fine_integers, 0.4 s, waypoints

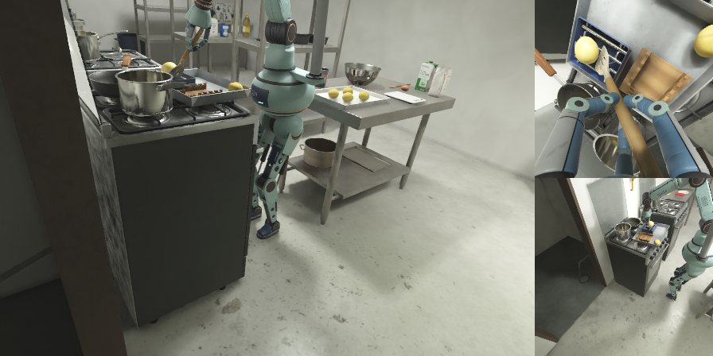R 496 103 1109, 11 -32 -94, -8 94 -33, 9, tips 0 -16 145, 5 4 146, -12 8 146. Base. Camera 1078 1317 1314, -56 -67 -49, -80 60 10
49616,10274,110941,-1518,30060,-5019,858,0,-1556,14522,502,401,14575,-1238,827,14573,0,0,0

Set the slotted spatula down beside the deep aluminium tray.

50451,12636,116461,975,30516,-4539,757,100,201,13557,-1427,-545,13238,1391,-987,12336,-20,2,1
